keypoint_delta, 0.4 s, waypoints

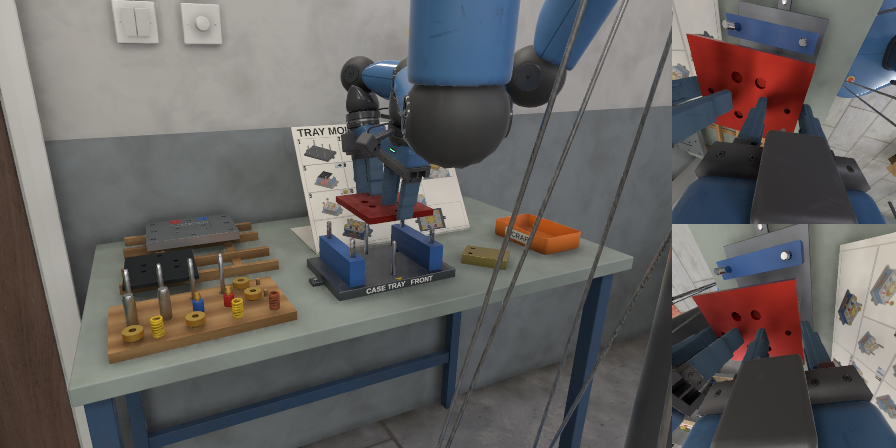R 66 224 903, 9 97 -21, -38 22 90, 48. L 109 230 804, -8 98 19, 39 21 -90, 48. Base. Camera 384, 0 31 95, 100 1 0

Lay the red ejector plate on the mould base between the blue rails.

R502513495501498500504499491 L500508501495499511498496502 B500500500
